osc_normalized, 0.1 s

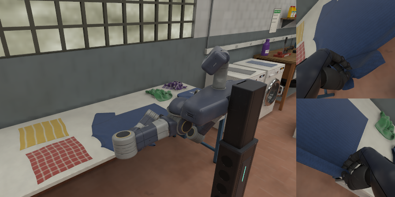R 422 -244 850, -9 0 -100, 100 1 -9, 0, tips 15 48 120, 21 60 125, 4 59 125, -12 55 121, -28 56 109. L 334 241 876, -12 0 -99, -99 -1 12, 0, tips 18 -50 120, 26 -59 126, 5 -55 124, -12 -52 122, -28 -54 110. Base. Camera -485 850 1611, 72 -57 -40, -62 -79 0

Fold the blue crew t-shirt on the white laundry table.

[0.014, -0.001, 0.018, 0.000, 0.019, 0.001, 1.00, 0.000, 0.000, 0.000, 0.000, 0.000, 0.000, 0.000, 0.000, 0.000, 0.000, 0.000, 0.000, 0.000, 0.000, 0.000, 0.036, -0.007, 0.059, 0.002, 0.030, 0.012, 1.00, 0.000, 0.000, 0.000, 0.000, 0.000, 0.000, 0.000, 0.000, 0.000, 0.000, 0.000, 0.000, 0.000, 0.000, 0.000, 0.000, 0.000, 0.000]
